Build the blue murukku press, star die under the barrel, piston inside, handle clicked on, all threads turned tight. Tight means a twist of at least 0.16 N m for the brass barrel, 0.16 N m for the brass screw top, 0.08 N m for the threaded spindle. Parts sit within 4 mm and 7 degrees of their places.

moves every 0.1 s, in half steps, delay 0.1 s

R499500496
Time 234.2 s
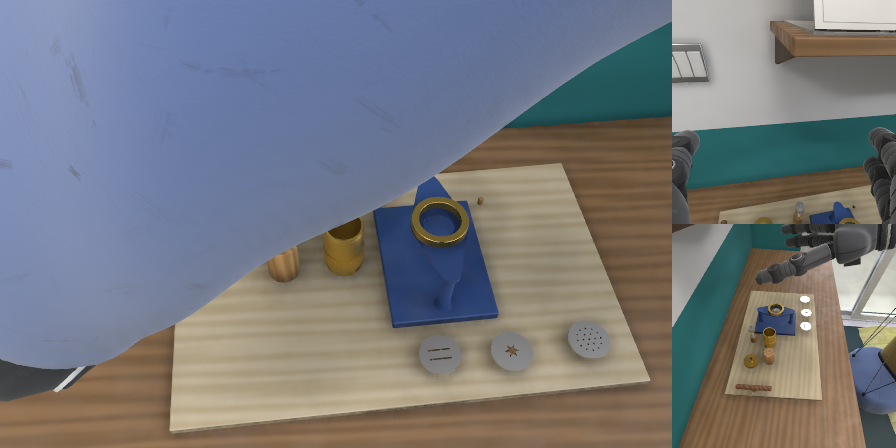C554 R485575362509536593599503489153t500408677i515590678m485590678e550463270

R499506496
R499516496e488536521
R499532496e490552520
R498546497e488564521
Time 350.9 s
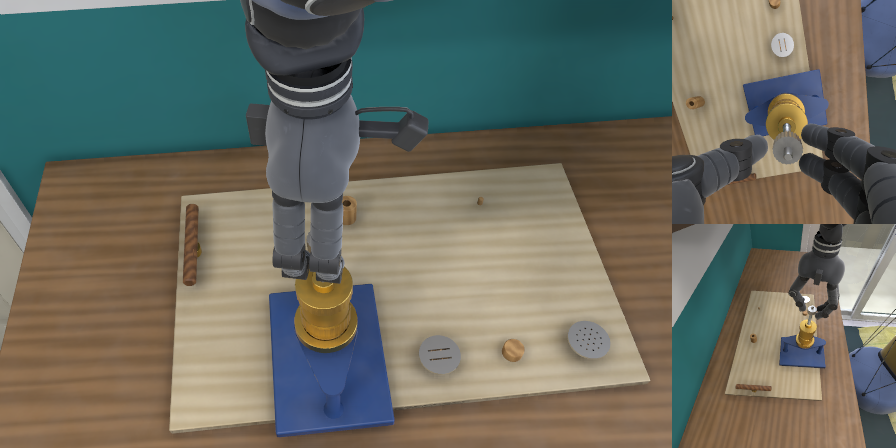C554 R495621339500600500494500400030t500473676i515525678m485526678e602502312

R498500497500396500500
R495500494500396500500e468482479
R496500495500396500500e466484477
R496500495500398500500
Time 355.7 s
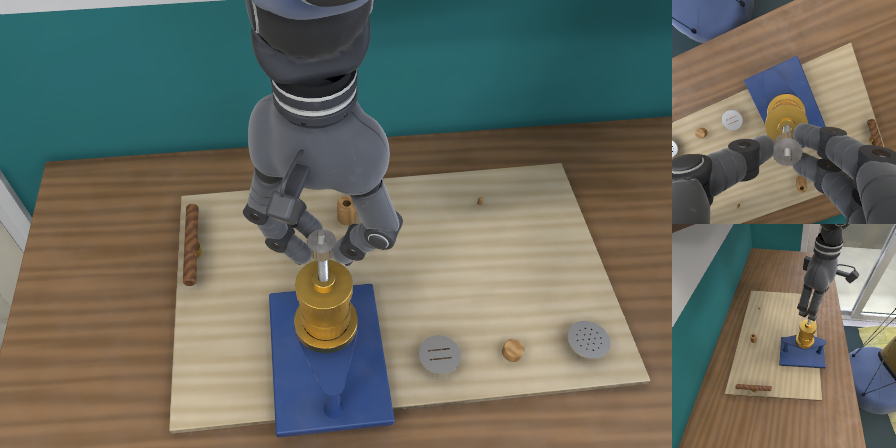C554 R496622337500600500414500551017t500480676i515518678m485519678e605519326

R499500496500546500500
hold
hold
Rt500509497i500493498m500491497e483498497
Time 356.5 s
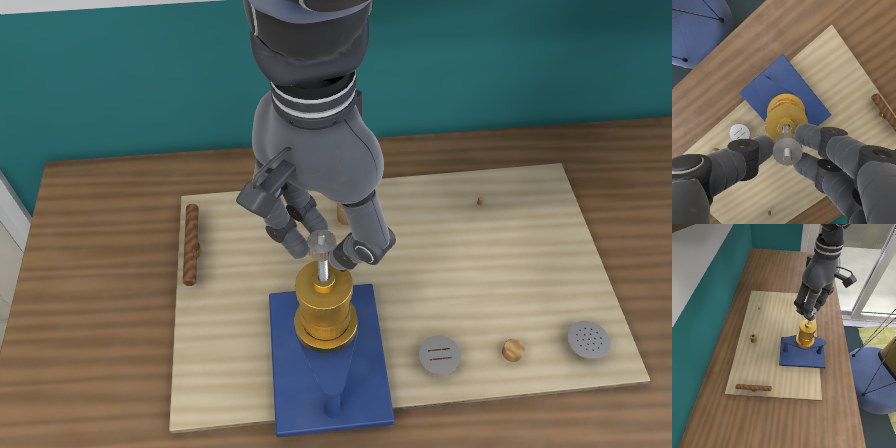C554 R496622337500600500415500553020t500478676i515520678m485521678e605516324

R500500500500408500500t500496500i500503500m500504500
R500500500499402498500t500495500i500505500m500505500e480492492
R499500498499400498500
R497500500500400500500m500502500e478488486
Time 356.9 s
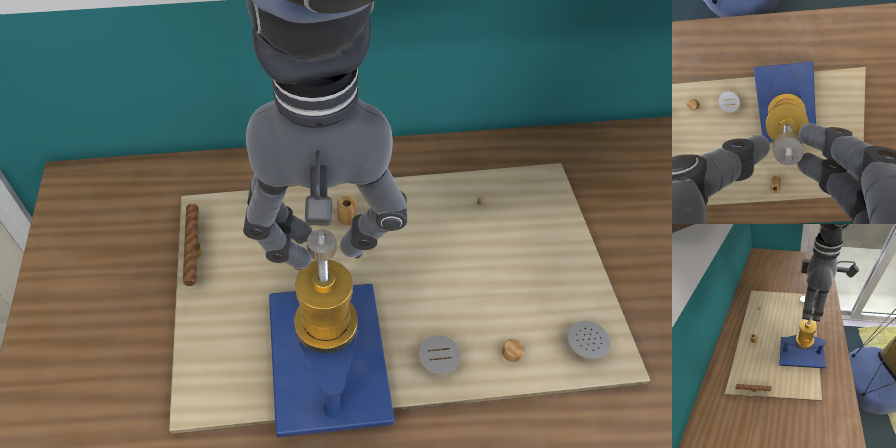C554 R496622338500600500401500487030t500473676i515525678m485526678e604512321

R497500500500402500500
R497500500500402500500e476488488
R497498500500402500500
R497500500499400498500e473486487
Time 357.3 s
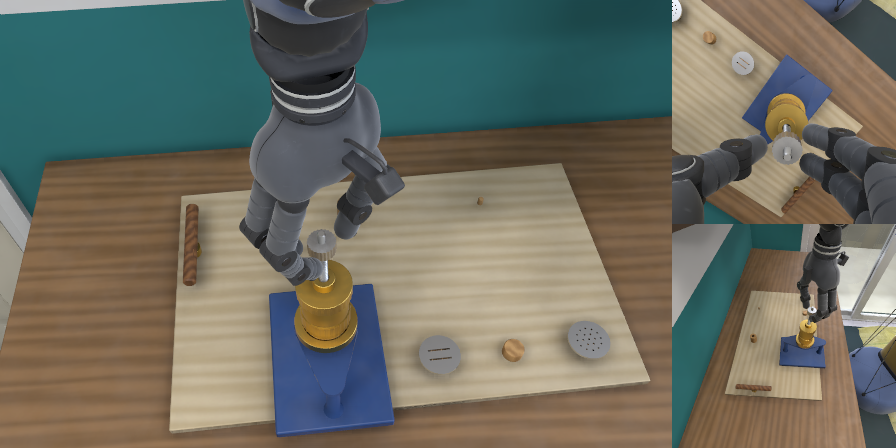C554 R496622338500600500428500430031t500473676i515526678m485526679e603508317

R496500498499398498500
R495500496500396500500e471484484
R495500496498396501500
R498500497498396501500e472484481
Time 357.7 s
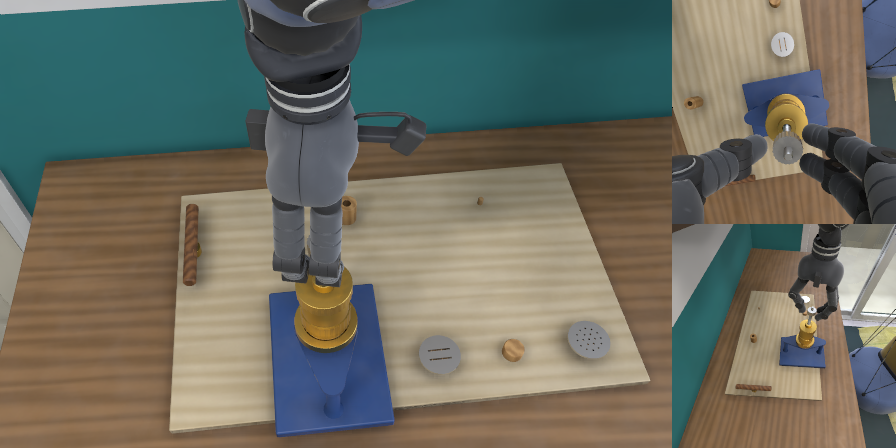C554 R495622339500600500504500400031t500473676i515526678m485526679e601501311

R498502497500396500500
R496498495500396500500
R495500494500396500500e466486480
R498500494500396500500e465484476
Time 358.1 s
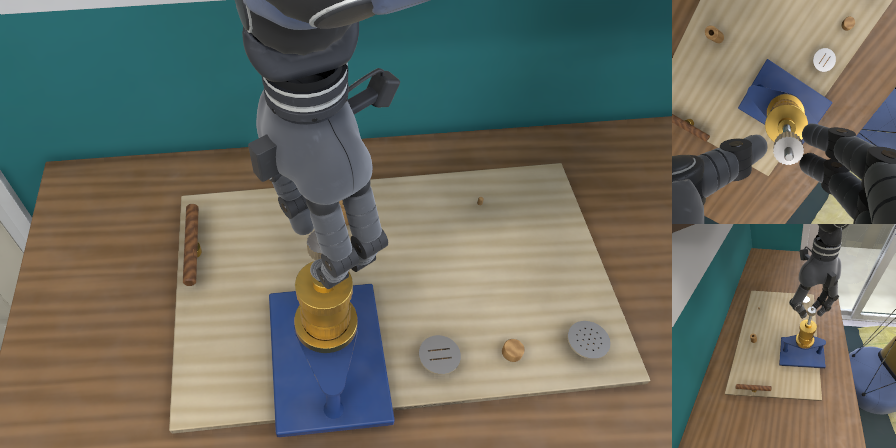C554 R495622338500600500565500424031t500473676i515526678m485526679e598496306

R500500493500396500500
R500500493498396501500
R498500494497394500500e461486476
R498500494500392500500
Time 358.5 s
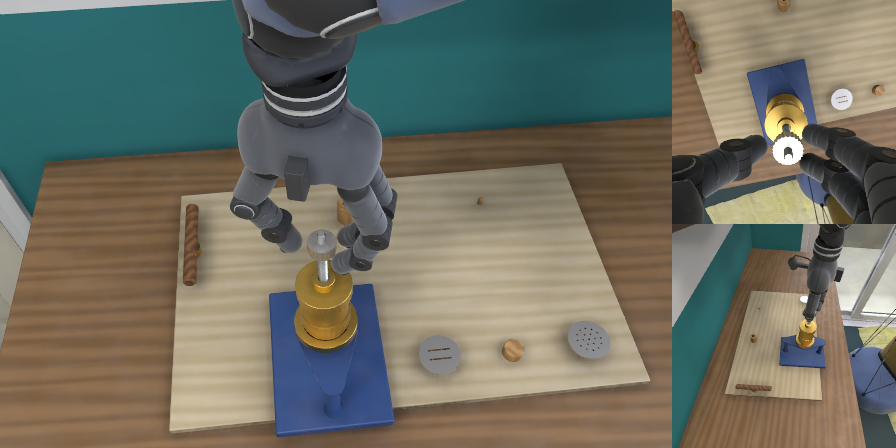C554 R494622338500600500600500500031t500473676i515526678m485526679e594489296

R500500493500392500500
R503500493500392500500
R504500495500394500500e458490473
R502500496498396501500e462496481
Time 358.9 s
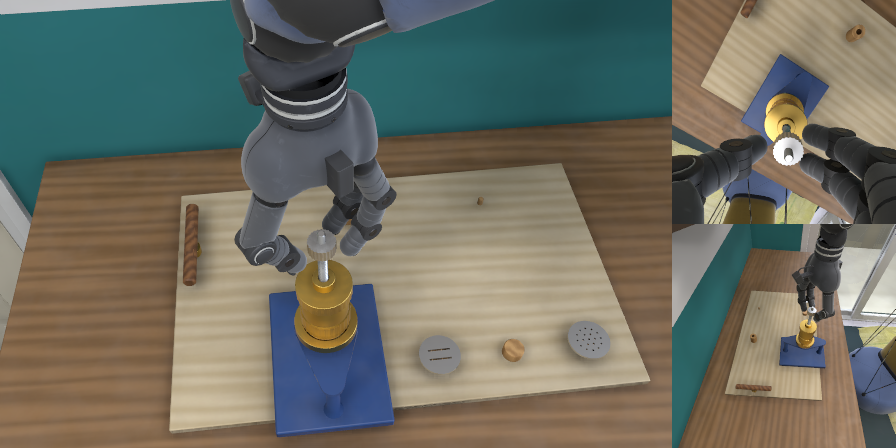C554 R495622337500600501570499571031t500473676i515526678m485526679e589483287

R501500494497406500500t500505500i500495500m500494500e477512509
R502500496499418498500e498528541
R502502496500434500500i500495500m500494500e505536555
R502500496500456500500t500505500i500494500m500494500e503536552
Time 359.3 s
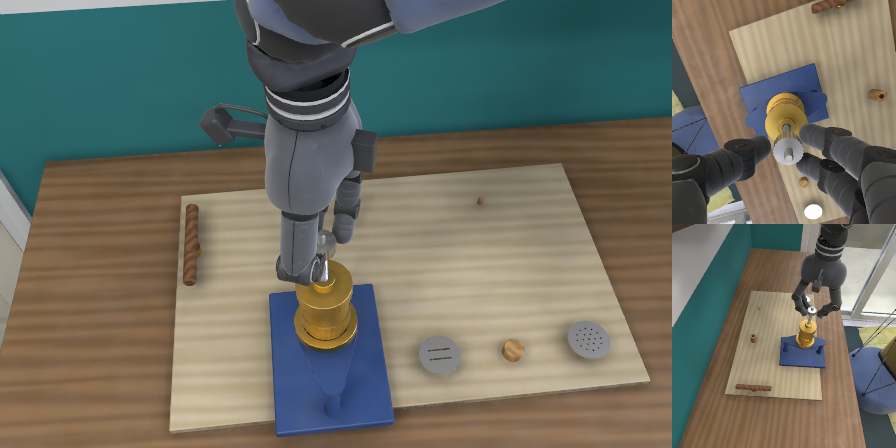C554 R495622337500600500516500599022t500477676i515522678m485521679e591484289

R499500496500486500500m500494499e500542554
R496500495500520500500t500501500i500499499m500498499e505554568
R496502495500552500500t500504498i500496498m500496498e509570585
R495502496500580500500t500508497i500493497m500492497
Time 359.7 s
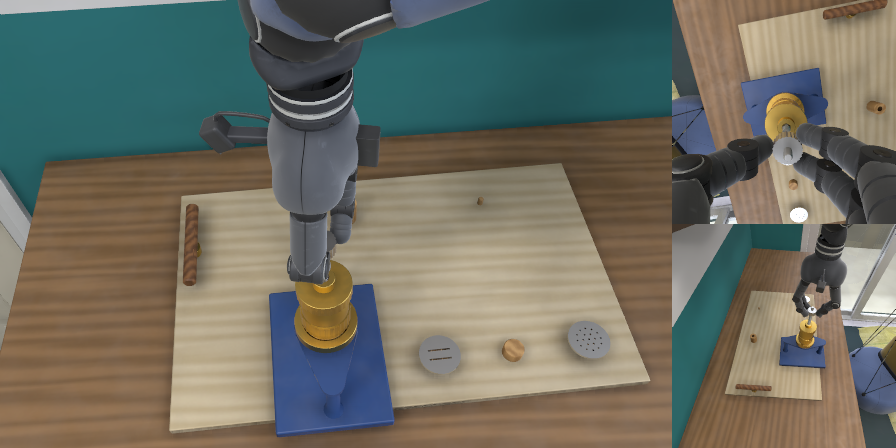C554 R495622337500600500525500597019t500479677i515521678m485520679e597491300

R496502498500598500500t500511496i500490497m500489496
R495500496502604499500
R495500496502606499500m500489496
R496500498502604499500
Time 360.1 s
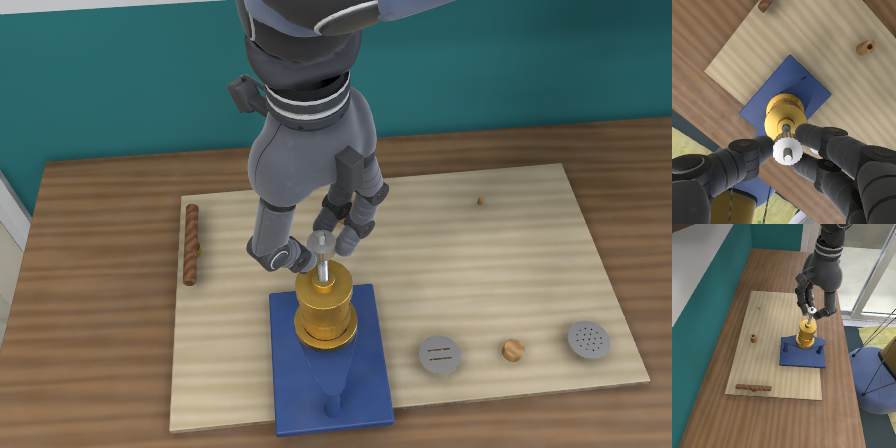C554 R495622337500600500584500555017t500480676i515520678m485519678e600499309

R497500500500604500500
R497500500501602502500t500510496i500491497
R497500500503602500500e487540534
R497500500502602499500
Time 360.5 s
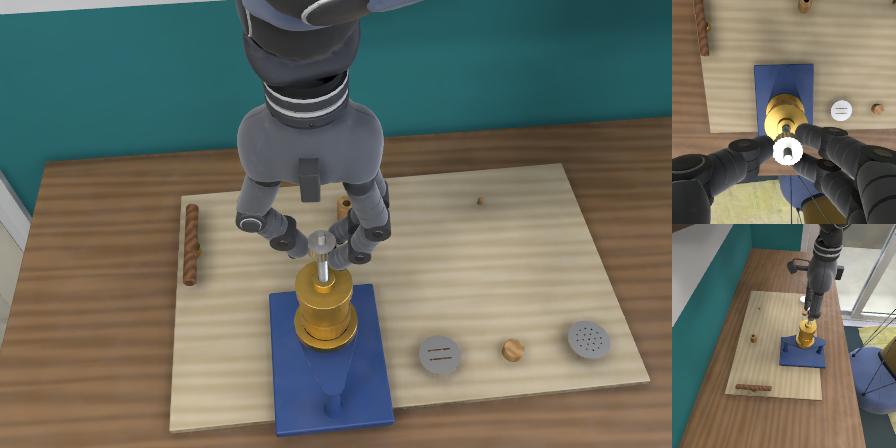C554 R495622338500600500598500483017t500480676i515519678m485519678e602506315

R497500500500596500500e483532524
R500500500500590500500e485522516
R500500500502592499500
R500500500502598499500
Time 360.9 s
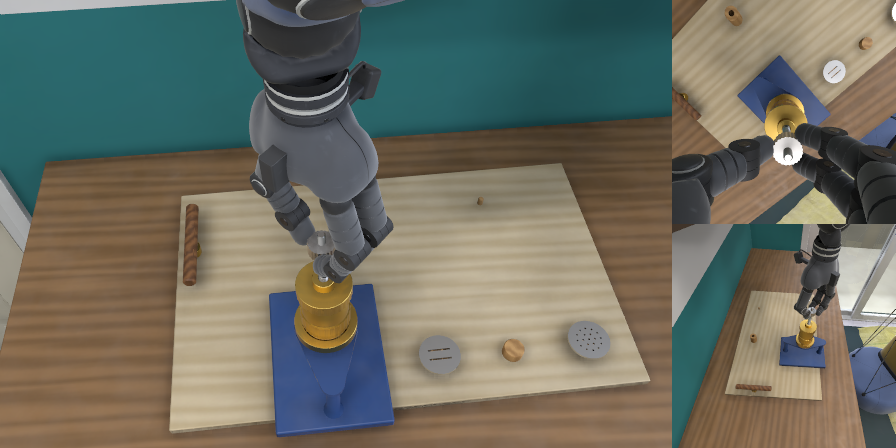C554 R495623338500600500565500424017t500480676i515520678m485519678e602509318

R502500499501602502500e491538529
R502500499501600502500
R502500496503600500500
R502500496502600499500e486536525
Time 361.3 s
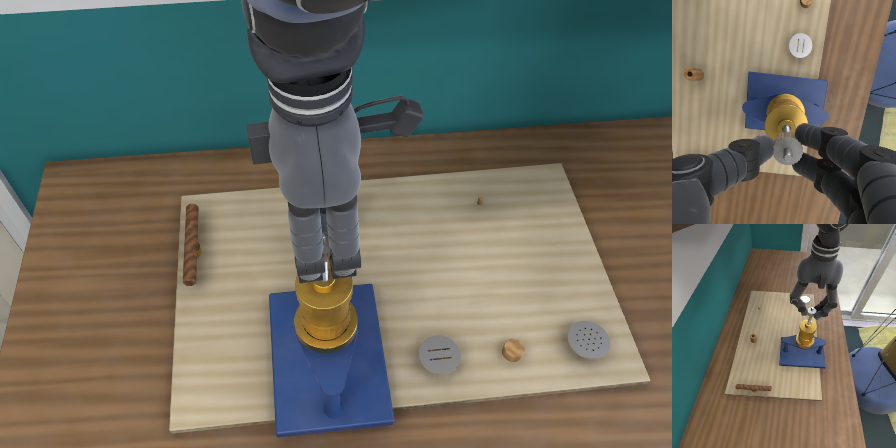C554 R495623339500600500497500400017t500480676i515519678m485519678e604515323

R502500496502600499500
R502500496500598500500
R501500494501598502500e491534521
R501500494502598499500
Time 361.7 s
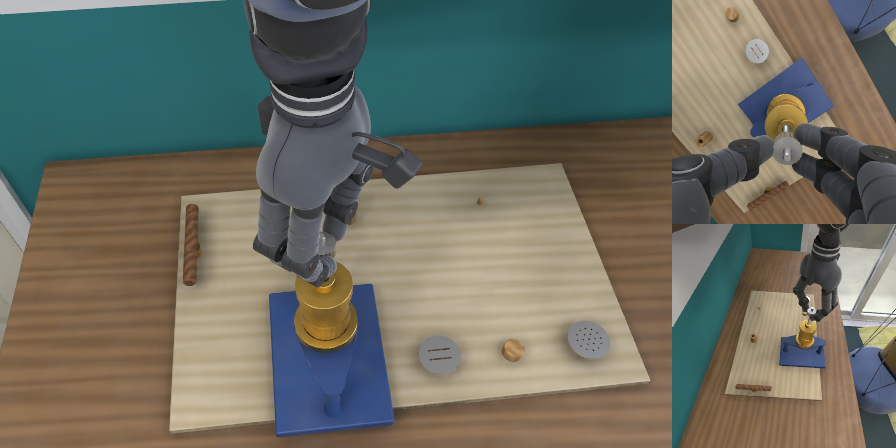C554 R496623338500600500431500428017t500480676i515519678m485519678e605520326

R501500494502594499500e483526515
R501500494500590500500e486504501
R501500494500588500500e485484489
R500500493502588499500e478462474
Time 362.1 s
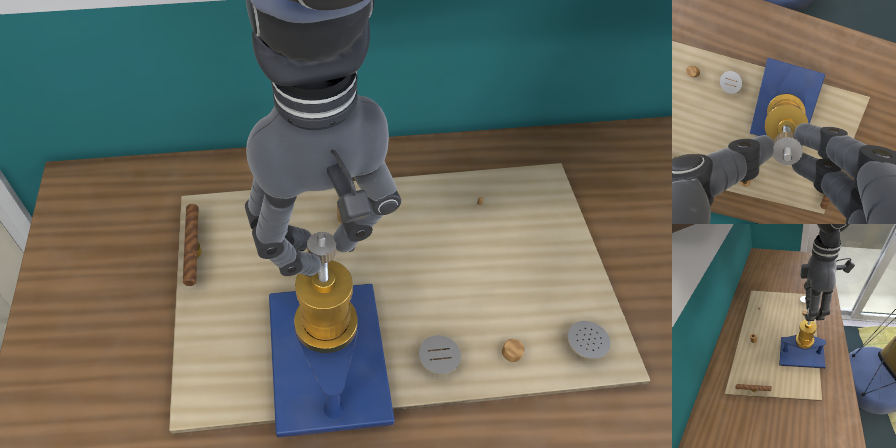C554 R496623338500600500401500486017t500480676i515519678m485519678e605519326

R500500493503584500500e476450463
R500500493503574500500e481472477
R500500497501564502500
R500500500500556500500t500511496i500496499m500487496e487524517
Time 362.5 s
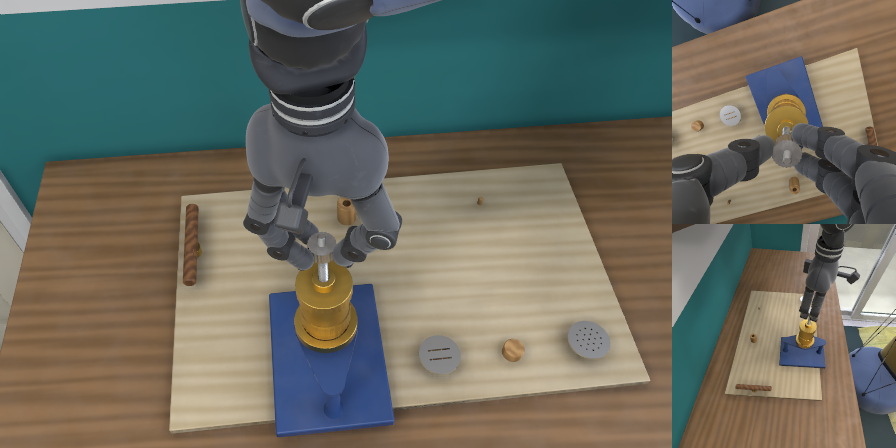C554 R496623337500600501408500539016t500480676i515516677m485521678e604511320

R499500498500550500500
R499500498500544500500
R502500499500536500500
Ri500500499m500485495
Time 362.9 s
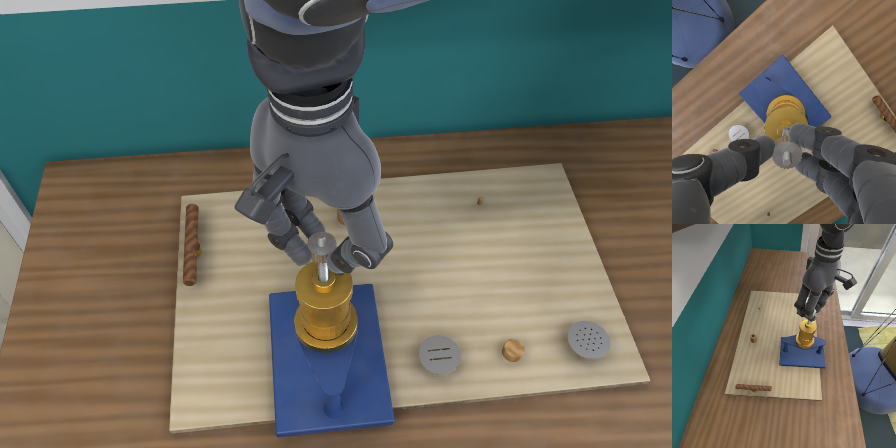C554 R495623337500600500424500565015t500480676i515513677m485522679e604514322

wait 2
R500500497500500500500
hold
Ri500501500
hold
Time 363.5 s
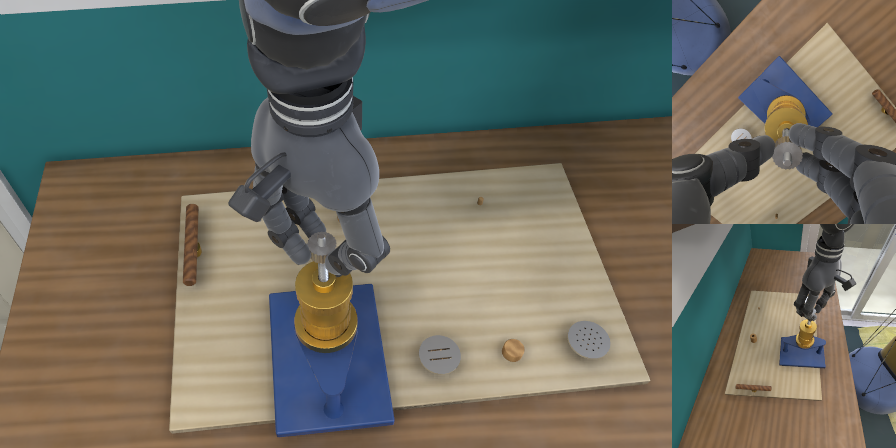C554 R495623336500600500425500567016t500480676i515514676m485522679e604514322

R499500496500500500500
hold
hold
hold
R499500496500500500500
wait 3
Rt500509496m500486495
R502500499500502500500t500504498m500494498
R503500500502504499500t500499500m500501500e482500498
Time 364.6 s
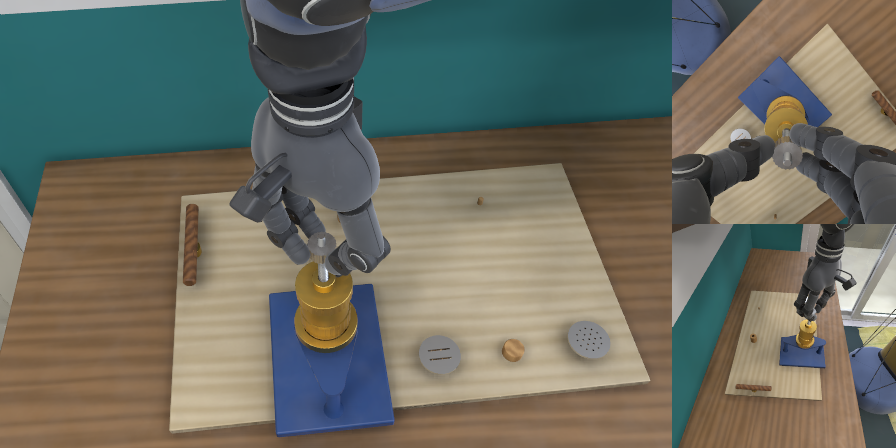C554 R495623336500600500425500566016t500480676i515515677m485522679e605514322

R503500500t500498500i500502500m500501500e480498497
R501500502t500497500i500504500m500503500e481504501
R501500502500502500500t500496500i500505500m500503500
Rt500493500i500509500m500504499
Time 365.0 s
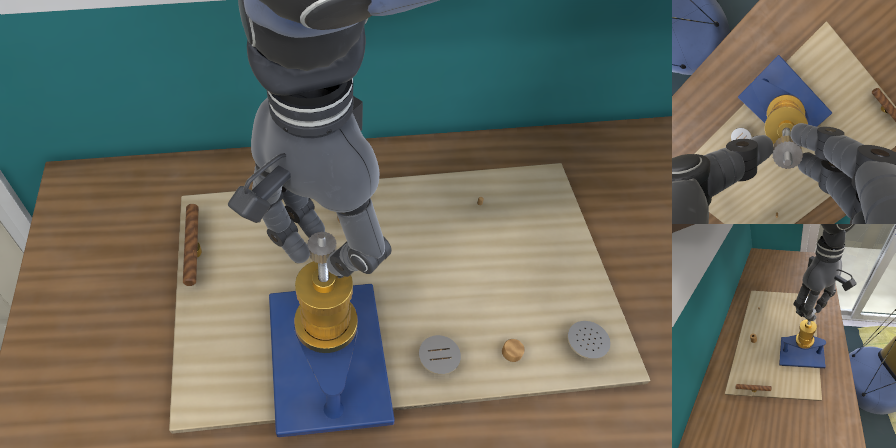C554 R496623337500600501426500567022t500477676i515518677m485525679e604512321

Rt500495500i500510501
Ri500510501m500501499
Ri500504501
Ri500500501
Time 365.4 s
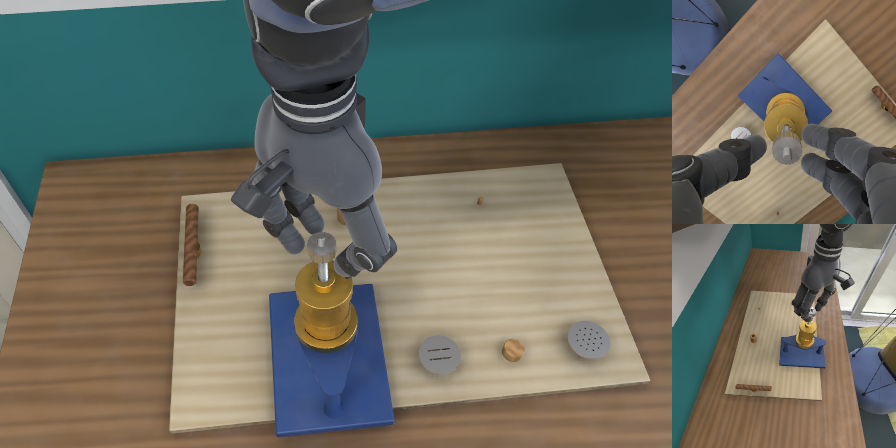C554 R496623337500600501426500568034t500472676i515528678m485528678e604512321

hold
Re482500498
R500482497500494500500
R499454496501484502500
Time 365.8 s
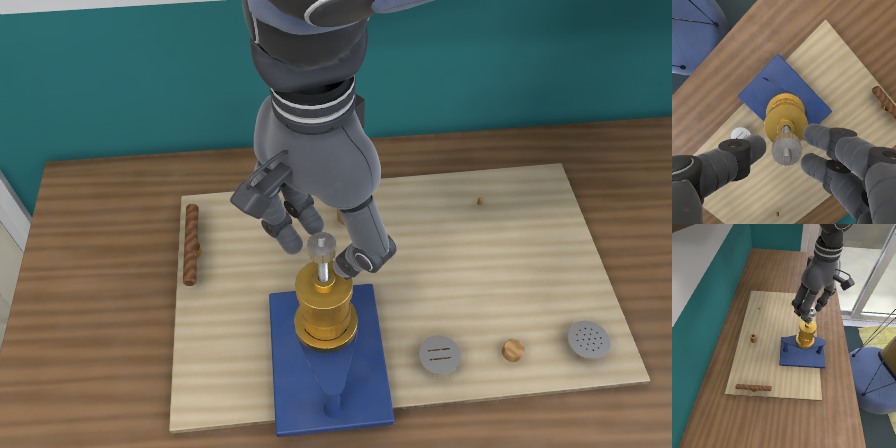C554 R496622337500600500425500566033t500472676i515527678m485528678e604510319

R491432501501460504500e495472476
R481422511503430508500i500499500m500499500e489464468
R466450525506410508500t500501500i500498499e478478479
R451504538509400509500t500505499i500495499m500496499e462506503
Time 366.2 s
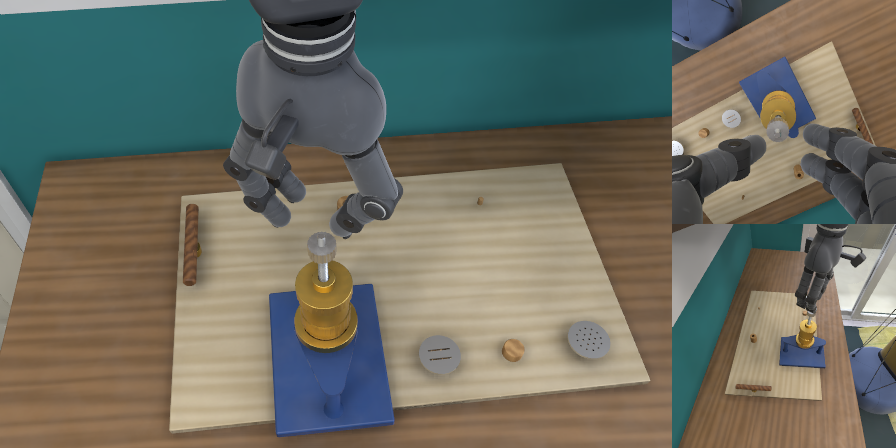C554 R492608340495600502404494527033t500472676i515527678m485527678e605501312

R446548544511396509500t500501500i500498500m500498500e456524517
R450562541513396511500t500505499i500495499m500495499e461528521
R459562535515396511500t500498501i500502501m500501501e465528520
R462558530519396509500
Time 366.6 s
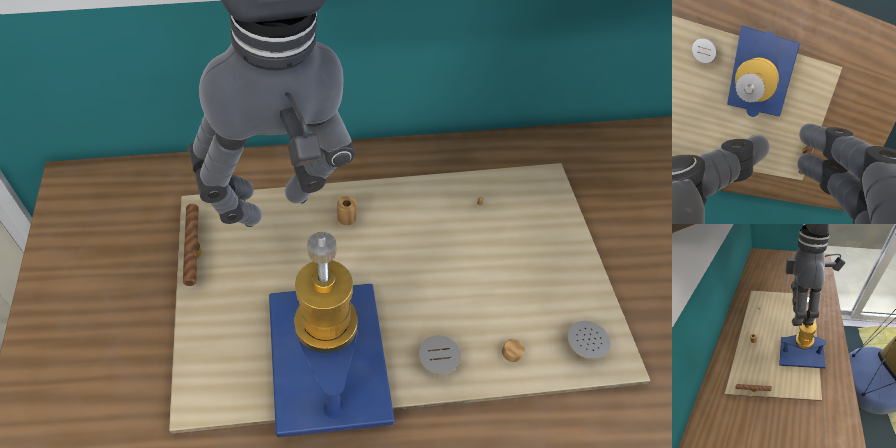C554 R482619350486599503412490453025t500476676i515523678m485524678e599503313

R463558527521398509500
R463560527523398508500i500501500m500501500e461528518
R464560529525398507500e456524514
R465558527526398506500e452526512
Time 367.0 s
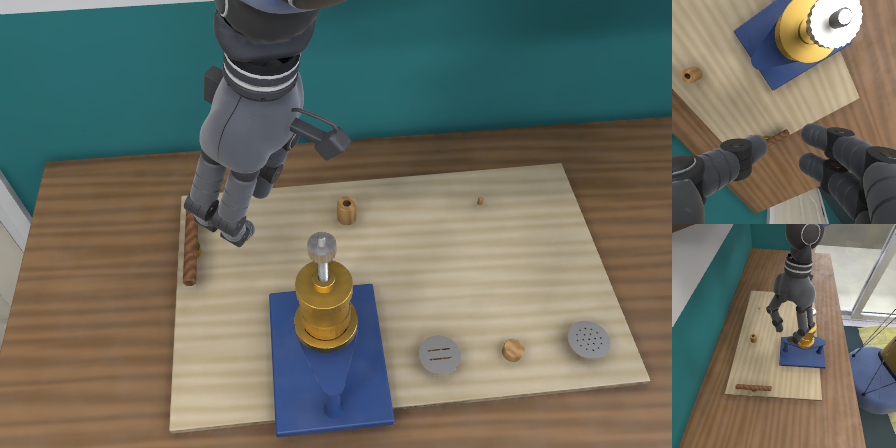C554 R474631356479598506468499405030t500473677i515525678m485526678e593505313

R465560527529398506500e449530515
R465562527530400503500e443534514
R464562529531400502500e433536514
R461566531533400501500e428540513
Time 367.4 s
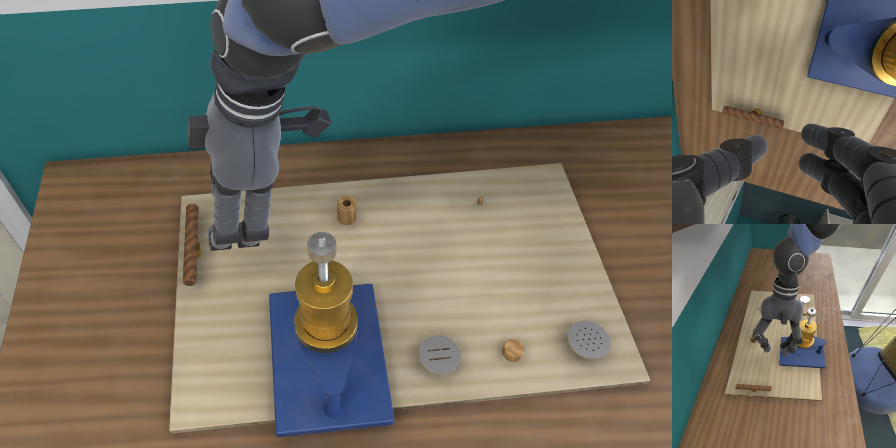C554 R466643363472596507541519411031t500473677i515525678m485526678e584507313

R459564532533404501500e426548517
R458566530532406497500e429566529
R455566533531410495500e433582541
R451570538530414493500e432596546
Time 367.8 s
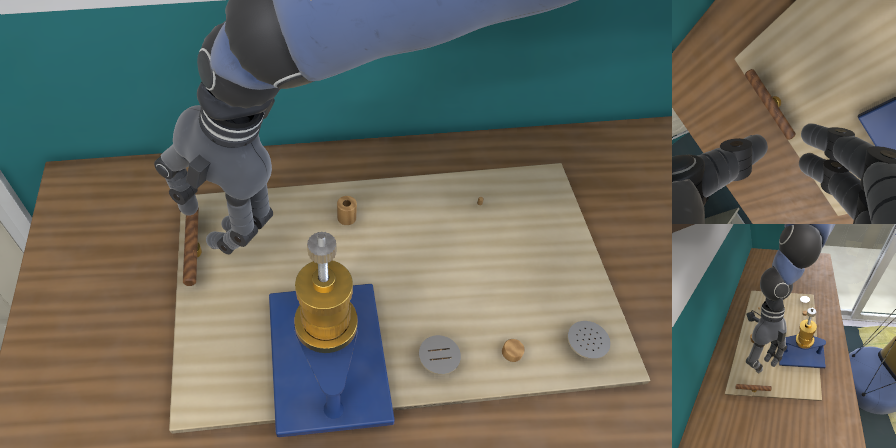C554 R458655370469595509584531455031t500473677i515525678m485526678e574512314

R448566540525422494500e432600542
R454548536519442496500e439588532
R466528525513464498500e454568521
R483512510508484501500
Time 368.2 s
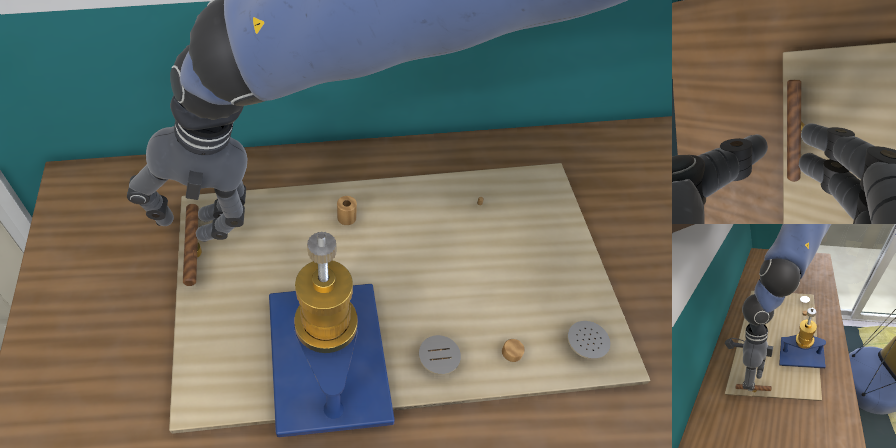C554 R448667379469595508595530508031t500473677i515525678m485526678e562526320

hold
hold
hold
hold
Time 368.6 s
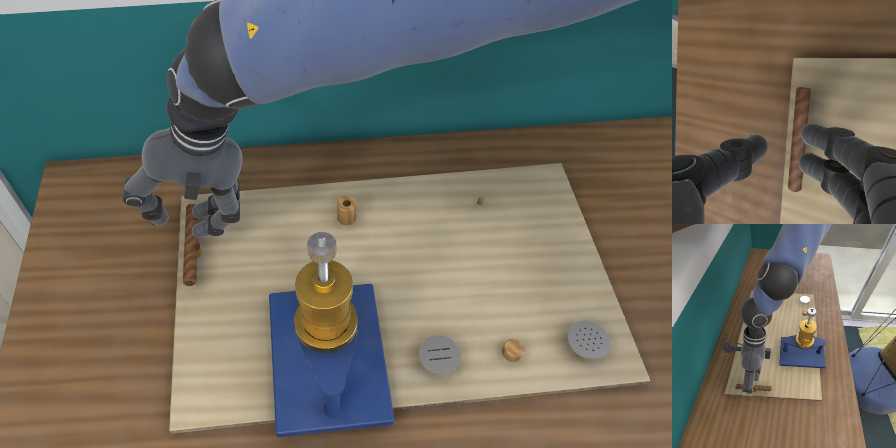C554 R447667379468594509594531510031t500473677i515525678m485526678e562527320

hold
R500502497
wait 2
R499500498
hold
R500502497
R504514495e489544523
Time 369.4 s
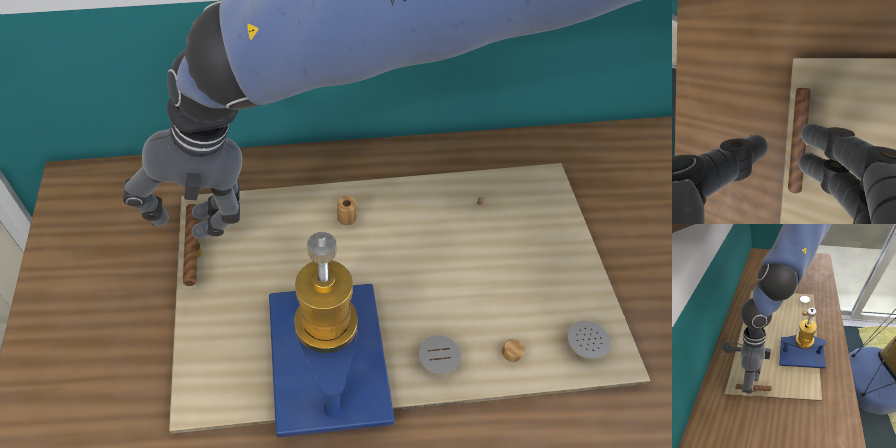C554 R447667379468594509594531510031t500473677i515525678m485526678e562527320

R506530491500502500500e499560536
R506544491e502574543
R504550492500502500500t500503500i500497500m500497500e499580543
R502542496500502500500t500505500i500495500m500495500e496574535
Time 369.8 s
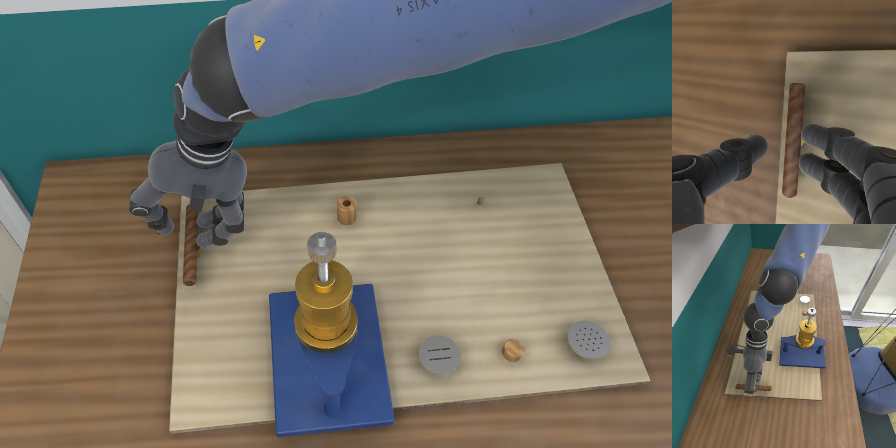C554 R448674379468594509595531509031t500473677i515525678m485526678e566536327

R499528496t500505500i500495500m500495500e492562526
R499514496t500505500i500495500m500495500
Rt500505500i500495500m500495500
Rt500505500i500495500m500495500
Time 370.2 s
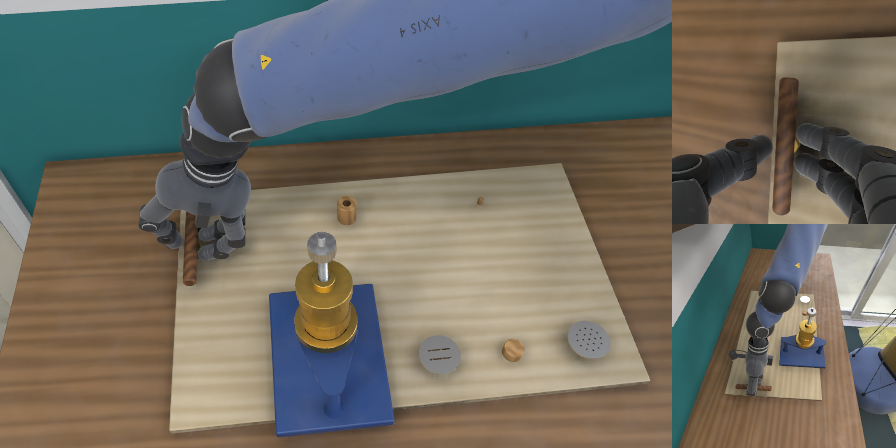C554 R449679378468594509595531509019t500479677i515520678m485520678e567540329

Rt500505500i500494500m500494500
Rt500502499i500498499m500498499
Rt500506497i500495498m500495498
Rt500511495i500492496m500492496
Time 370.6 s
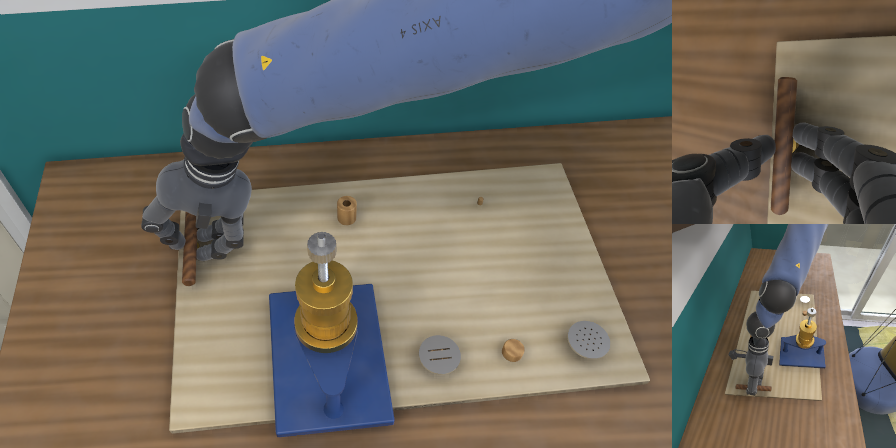C554 R449679378468594509595531509014t500481677i515517678m485518678e567540329

Rt500512495i500491496m500491496
hold
Ri500491497
hold
hold
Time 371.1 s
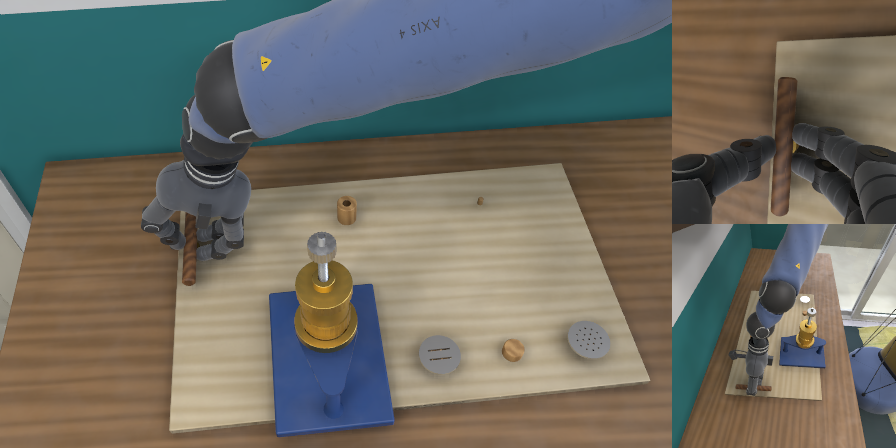C554 R449679378468594509595531509013t500482676i515517678m485517678e567540329

hold
hold
R500498497
hold
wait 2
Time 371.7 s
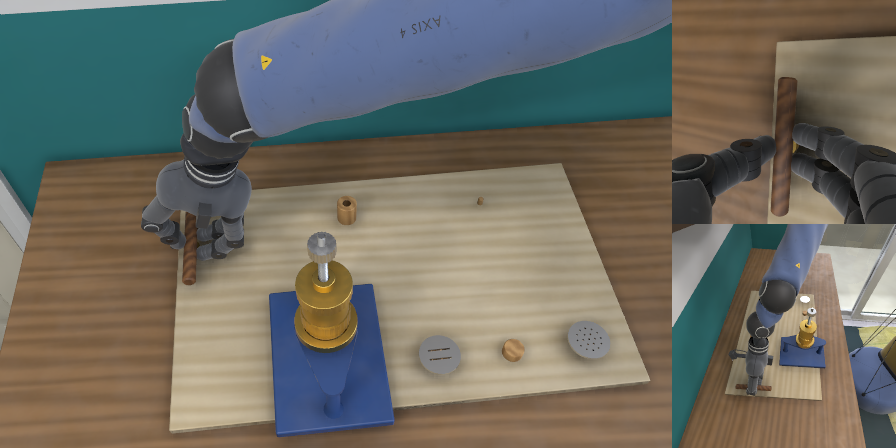C554 R449679378468594509595531509013t500482676i515517678m485517678e567540329

R500478490500502500500e497526512
R502452482500504500500e513520515
R505424466500508500500e528518519
R509410451499512498500e534514517
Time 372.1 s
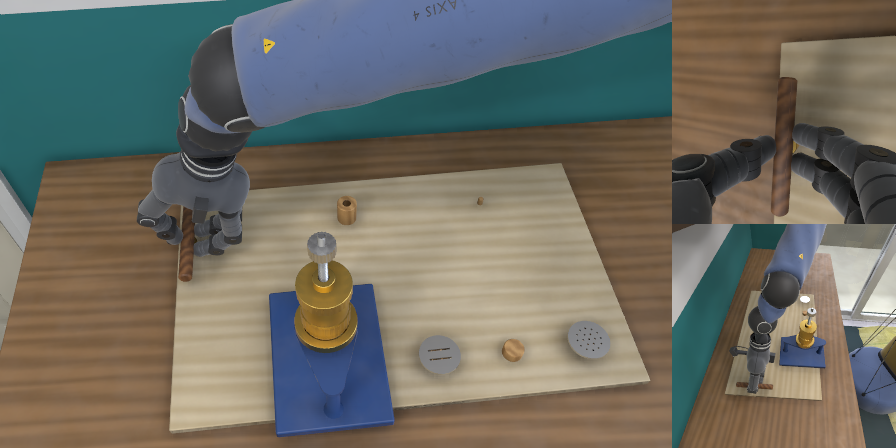C554 R449670375468594510595532506013t500482676i515517678m485517678e573539331

R516398444500516497500e528492505
R519396442500520497500e518466487
R524394441500522497500e515452479
R531396441499522498500e518450477
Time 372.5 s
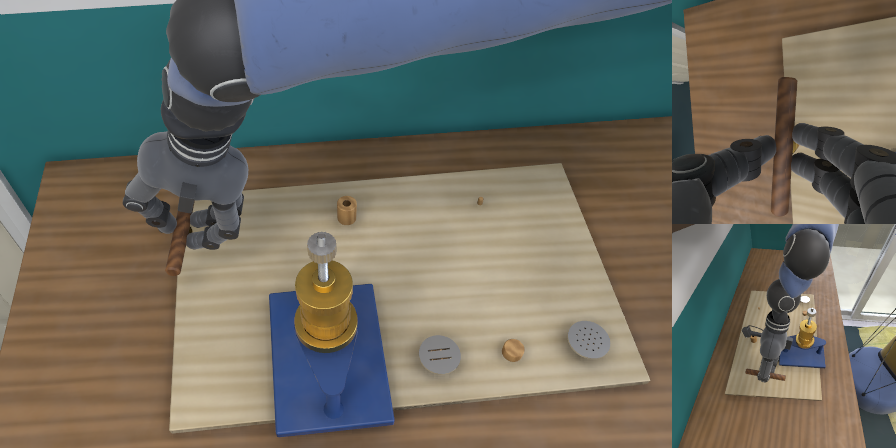C554 R454649364470594515595531493013t500482676i515517678m485517678e583529329

R541400441499524498500
R548404440499524498500
R553406440499524498500
R560412439499524498500
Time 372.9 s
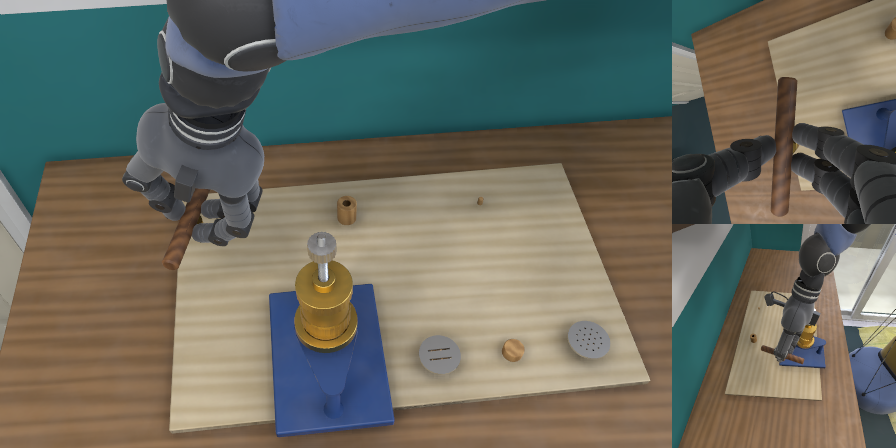C554 R464628352473594520592532477013t500482676i515517678m485517678e593516322

R569418438499524498500e542456472
R573426437500522497500
R578438437500518497500
R575452441499514498500
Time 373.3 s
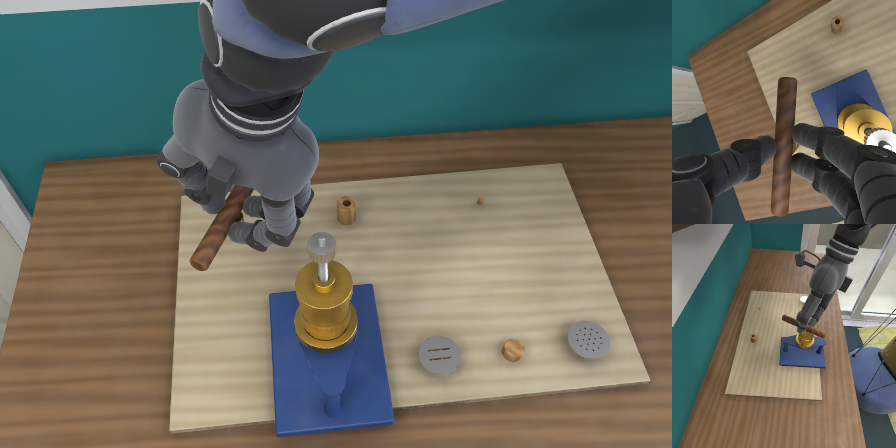C554 R479612339476594524587532463013t500482676i515517678m485517678e607505315

R560470449499510498500
R542486462499508498500e519496496
R518496474
hold
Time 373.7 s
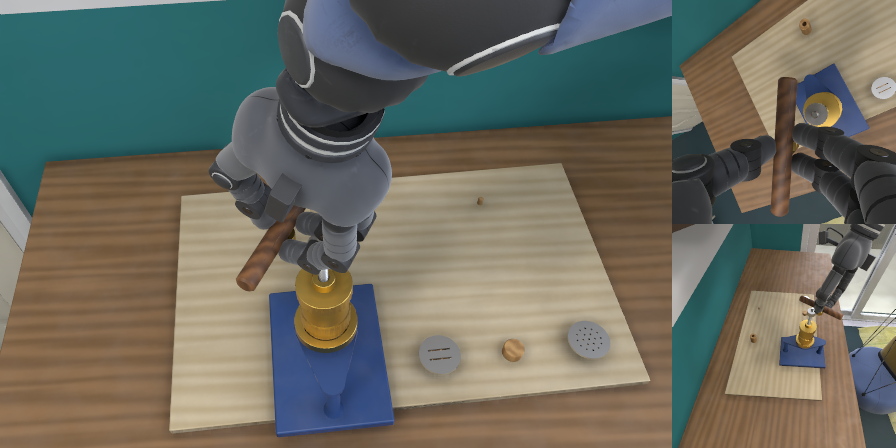C554 R489608332477594526585532458013t500482676i515517678m485517678e615502312

hold
R499502498499500498500
R502502499
R515502507
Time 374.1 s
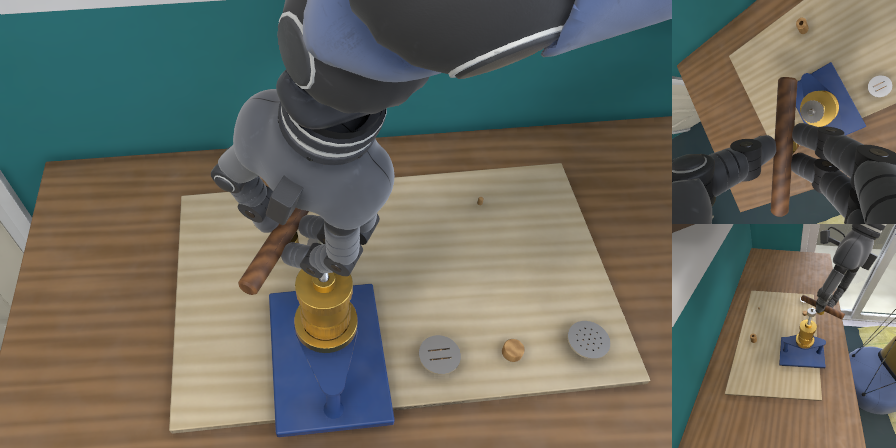C554 R489608332478594525585531458013t500482676i515517678m485517678e615502312

R529504516502500499500
R536512523
R531520519
R518522512
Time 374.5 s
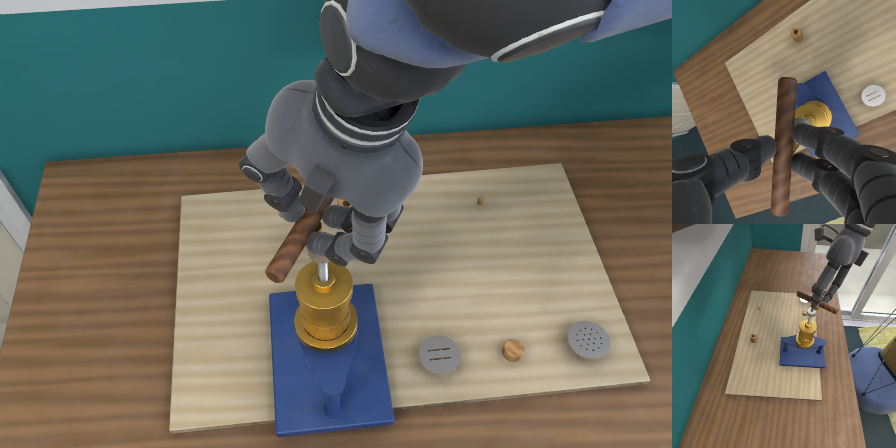C554 R495611336478594525585531458013t500482676i515517678m485517678e621504314

R506518501
R499514496502500499500
R498510494e485510511
R499506496
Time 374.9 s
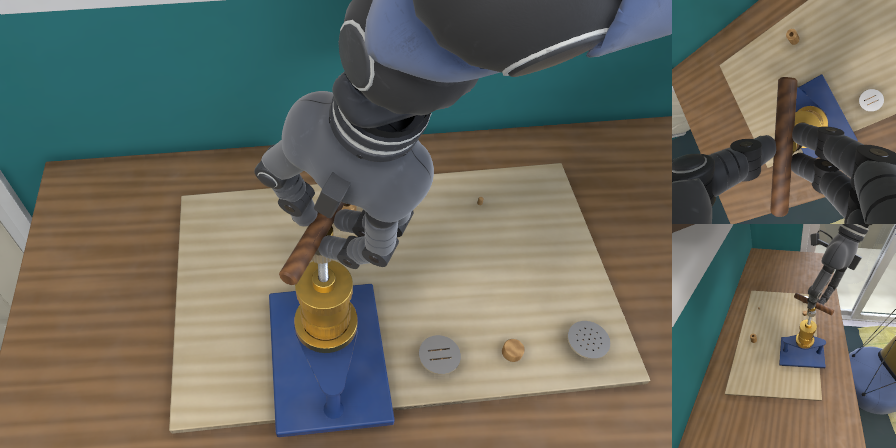C554 R496614337478594526585531458013t500482676i515517678m485517678e621505315

hold
hold
R498504497t500519492i500485494m500487495
R498506497t500527487i500479491m500480492
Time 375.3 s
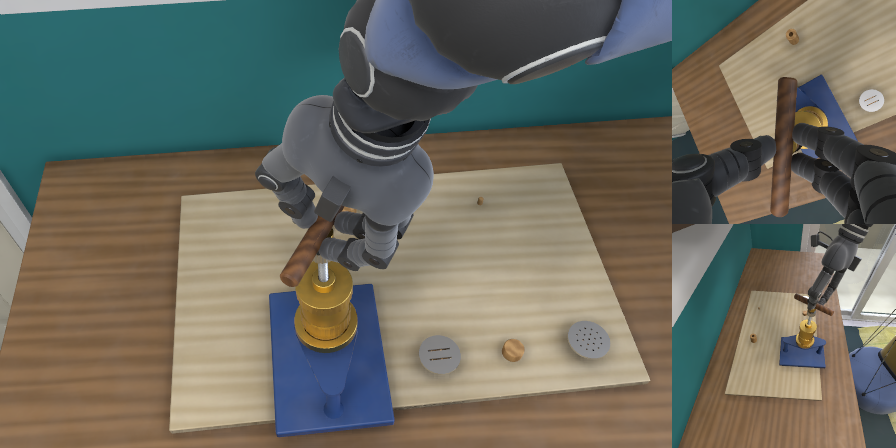C554 R496614337478594526585531458012t500482676i515516678m485517678e621505315

R499508496t500528486i500478490
R500508497m500479491
hold
R499508496
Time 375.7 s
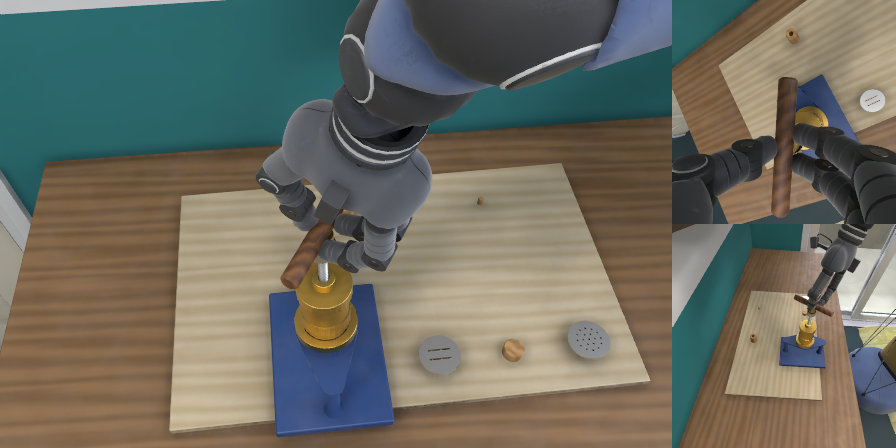C554 R496615337478594526585531458011t500483676i515516678m485517677e621505315

R499512496
R500516497
R500520497
R500522497
R500524497
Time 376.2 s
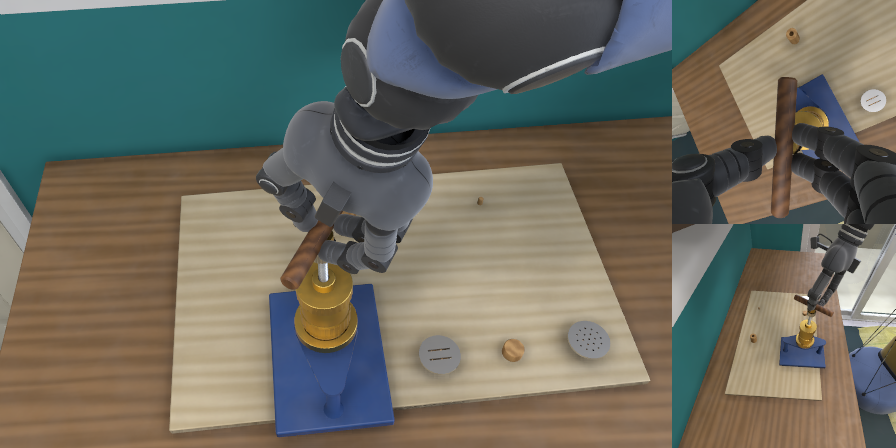C554 R496616337478594526585532459011t500483676i515516677m485516677e621506315

R500526497
hold
hold
R500516497t500524489i500482493m500483493
R500508497t500521491i500485494m500485494
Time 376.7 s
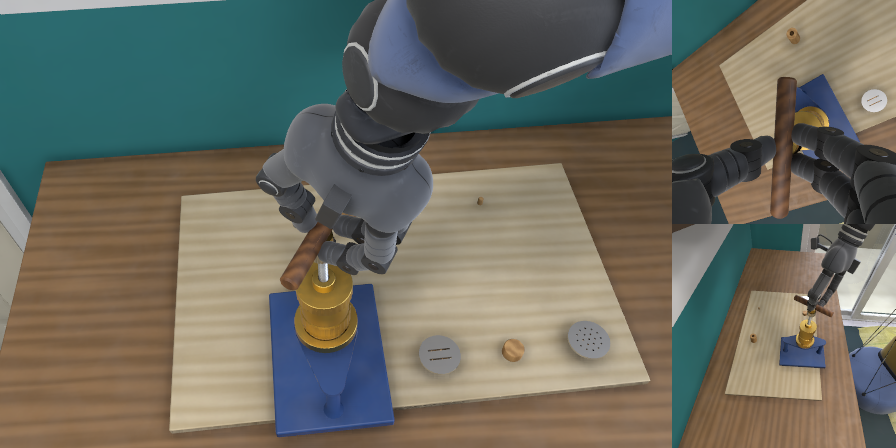C554 R496616337477594526585532459011t500482676i515515677m485516677e621506316

R500502497t500519492i500486495m500486495
R499496496t500517493i500487495m500487496
R499494496t500516494i500488496m500488496
Rt500515494
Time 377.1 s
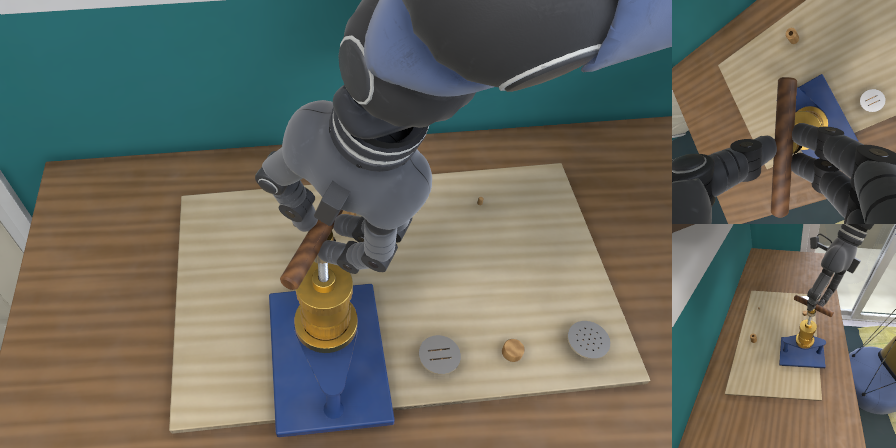C554 R496615337478594526585531458012t500482676i515516678m485517678e621506315

Rm500488496
Rt500514495
R500500497i500488496m500488496
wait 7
Rt500513495i500489496m500489496
Rt500506498i500495498m500495498
R500498497t500499500i500501500m500501500
Rt500498500i500502500m500502500
Rt500497500i500503500m500503500
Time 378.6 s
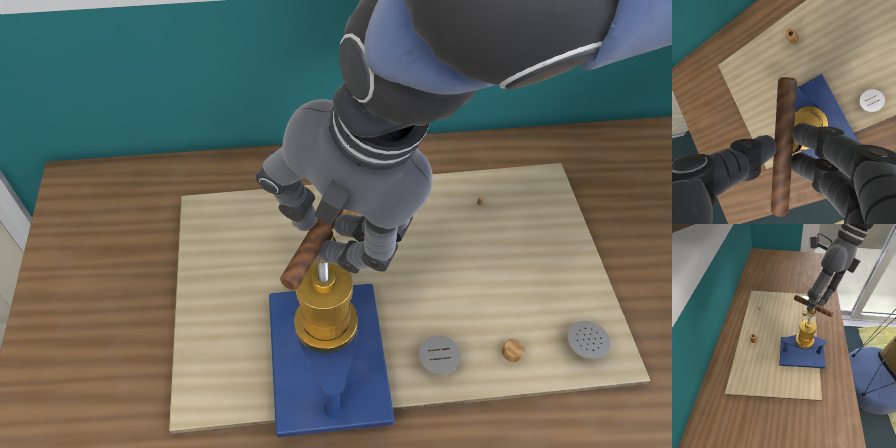C554 R496615337478594526585531458015t500480677i515518679m485518678e621506315

Rt500497500i500504500m500503500
Rt500492500i500509500m500508500
Rt500487500i500514500m500513500
hold
